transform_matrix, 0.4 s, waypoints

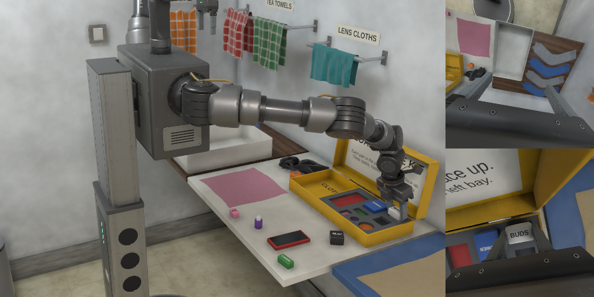R 695 -400 848, 31 1 -95, 2 -100 -1, 49. L 398 455 1318, 0 0 -100, 0 100 0, 110. Base. Camera -403 -1389 1648, 39 83 -39, 90 -43 1
right matrix: 0.950 0.017 0.312 0.695 0.014 -1.000 0.011 -0.400 0.312 -0.006 -0.950 0.848; gripper: 0.049
left matrix: -1.000 0.000 0.000 0.398 0.000 1.000 0.000 0.455 0.000 0.000 -1.000 1.318; gripper: 0.110
base: 0.000 0.000 0.000

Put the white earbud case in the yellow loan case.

right matrix: 0.950 0.012 0.313 0.695 0.010 -1.000 0.008 -0.400 0.313 -0.005 -0.950 0.842; gripper: 0.043
left matrix: -1.000 0.000 0.000 0.397 0.000 1.000 0.000 0.456 0.000 0.000 -1.000 1.318
base: 0.000 0.000 -0.001
